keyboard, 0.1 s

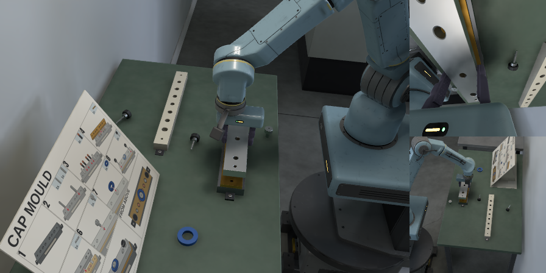R 86 646 735, 1 100 0, -99 1 12, 50. Camera 724, 3 66 75, 100 -5 0

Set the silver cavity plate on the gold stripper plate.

> f3 x10
